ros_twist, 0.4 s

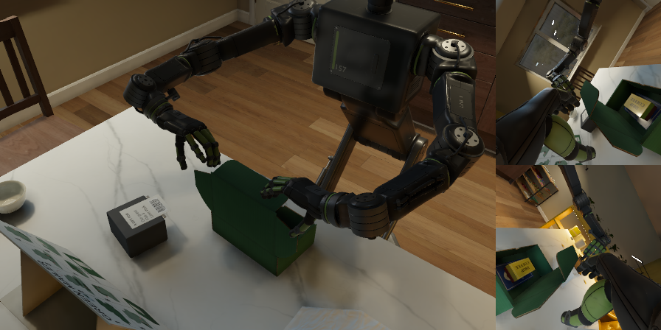R 593 -137 994, 22 48 -85, -29 86 41, 78, tips 15 1 124, 21 93 126, 4 93 126, -12 94 122, -27 91 108. L 603 117 994, 18 -52 -84, 36 83 -43, 78, tips 15 0 124, 21 -93 125, 4 -94 125, -12 -94 122, -28 -95 107. Base. Camera 1212 499 1713, -61 -48 -64, -62 78 1

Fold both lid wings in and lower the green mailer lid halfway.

right_twist: {linear: {x: -0.007, y: 0.024, z: -0.023}, angular: {x: 0.09, y: 0.07, z: -0.09}}
right_gripper: {position: 0.078}
right_thumb: {thumb_x: 0.000, thumb_y: 0.000, thumb_z: 0.000}
right_index: {index_x: 0.000, index_y: 0.000, index_z: 0.000}
right_middle: {middle_x: 0.000, middle_y: 0.000, middle_z: 0.000}
right_ring: {ring_x: 0.000, ring_y: 0.000, ring_z: 0.000}
right_little: {little_x: 0.000, little_y: 0.000, little_z: 0.000}
left_twist: {linear: {x: 0.002, y: -0.023, z: -0.022}, angular: {x: -0.04, y: 0.11, z: 0.04}}
left_gripper: {position: 0.078}
left_thumb: {thumb_x: 0.000, thumb_y: 0.000, thumb_z: 0.000}
left_index: {index_x: 0.000, index_y: 0.000, index_z: 0.000}
left_middle: {middle_x: 0.000, middle_y: 0.000, middle_z: 0.000}
left_ring: {ring_x: 0.000, ring_y: 0.000, ring_z: 0.000}
left_little: {little_x: 0.000, little_y: 0.000, little_z: 0.000}
cmd_vel: {linear: {x: 0.000, y: 0.000}, angular: {z: 0.000}}
